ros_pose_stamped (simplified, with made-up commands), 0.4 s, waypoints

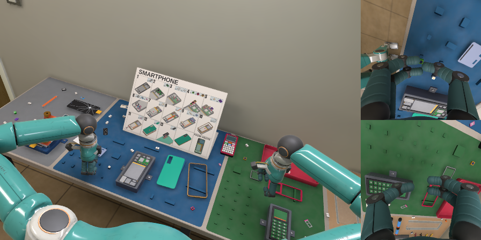R 451 -335 110, 13 3 -99, 98 13 14, 23, tips 0 -21 130, 12 19 130, -12 19 130. L 449 307 31, -1 2 -100, 100 8 -1, 0, tips 0 10 130, 12 -9 132, -12 -3 129. Base. Camera -171 -46 881, 76 5 -65, 14 -99 9
right_pose: {position: {x: 0.4513, y: -0.3345, z: 0.1100}, orientation: {x: 0.657, y: 0.751, z: 0.054, w: 0.042}}
right_gripper: {position: 0.0231}
right_thumb: {thumb_x: 0.0000, thumb_y: -0.0208, thumb_z: 0.1296}
right_index: {index_x: 0.0115, index_y: 0.0194, index_z: 0.1304}
right_middle: {middle_x: -0.0115, middle_y: 0.0193, middle_z: 0.1303}
left_pose: {position: {x: 0.4493, y: 0.3070, z: 0.0311}, orientation: {x: -0.680, y: -0.733, z: -0.004, w: 0.010}}
left_gripper: {position: 0.0000}
left_thumb: {thumb_x: 0.0000, thumb_y: 0.0103, thumb_z: 0.1297}
left_index: {index_x: 0.0115, index_y: -0.0095, index_z: 0.1319}
left_middle: {middle_x: -0.0115, middle_y: -0.0028, middle_z: 0.1293}
base: {forward: 0.0000, left: 0.0000, turn_left: 0.000}

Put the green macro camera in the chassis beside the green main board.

right_pose: {position: {x: 0.4512, y: -0.3344, z: 0.1099}, orientation: {x: 0.657, y: 0.751, z: 0.054, w: 0.042}}
right_gripper: {position: 0.0237}
right_thumb: {thumb_x: 0.0000, thumb_y: -0.0209, thumb_z: 0.1295}
right_index: {index_x: 0.0115, index_y: 0.0197, index_z: 0.1305}
right_middle: {middle_x: -0.0115, middle_y: 0.0196, middle_z: 0.1304}
left_pose: {position: {x: 0.4500, y: 0.3063, z: 0.0393}, orientation: {x: -0.680, y: -0.734, z: -0.004, w: 0.010}}
left_gripper: {position: 0.0001}
left_thumb: {thumb_x: 0.0000, thumb_y: 0.0070, thumb_z: 0.1279}
left_index: {index_x: 0.0115, index_y: -0.0035, index_z: 0.1279}
left_middle: {middle_x: -0.0115, middle_y: -0.0024, middle_z: 0.1292}
base: {forward: 0.0002, left: 0.0001, turn_left: 0.000}
